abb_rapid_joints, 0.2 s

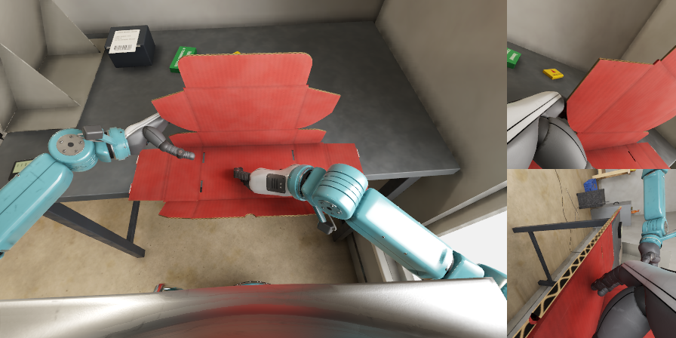R joints 14 27 -45 124 20 -54 -47, 404 -40 865, 66 1 -75, 2 100 3, 96, tips 14 -10 123, 21 103 125, 5 104 125. L joints 21 43 -30 100 107 -40 15, 454 111 946, -23 -93 -29, -97 21 8, 74, tips 15 -3 125, 21 -91 126, 4 -93 126. Torso joints 329. Base. Camera 126 -3 1368, 50 -2 -86, -4 -100 0
T_ROB_R: MoveAbsJ [14.0,27.5,-44.7,124.1,20.1,-53.7,-46.7], vmax, fine, tool0;
T_ROB_R: g_MoveTo 96.0;
T_ROB_R: Set_thumb [14.0,-10.3,122.6];
T_ROB_R: Set_index [20.9,103.0,125.0];
T_ROB_R: Set_middle [4.5,104.1,125.0];
T_ROB_L: MoveAbsJ [21.3,42.8,-30.1,99.7,107.3,-40.0,15.3], vmax, fine, tool0;
T_ROB_L: g_MoveTo 74.1;
T_ROB_L: Set_thumb [14.9,-2.9,124.5];
T_ROB_L: Set_index [21.0,-91.3,125.6];
T_ROB_L: Set_middle [4.5,-92.7,125.7];
Set_torso [329.1];
Set_base [0.0,0.0,0.0];

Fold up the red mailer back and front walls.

T_ROB_R: MoveAbsJ [10.9,27.7,-45.3,122.5,15.4,-48.0,-48.1], vmax, fine, tool0;
T_ROB_R: g_MoveTo 83.8;
T_ROB_R: Set_thumb [27.3,-5.1,123.6];
T_ROB_R: Set_index [28.3,106.9,123.0];
T_ROB_R: Set_middle [4.6,104.1,125.0];
T_ROB_L: MoveAbsJ [16.7,43.6,-27.6,101.8,108.4,-42.4,3.5], vmax, fine, tool0;
T_ROB_L: g_MoveTo 72.6;
T_ROB_L: Set_thumb [15.0,-3.2,124.5];
T_ROB_L: Set_index [21.0,-91.2,125.7];
T_ROB_L: Set_middle [4.0,-89.7,124.7];
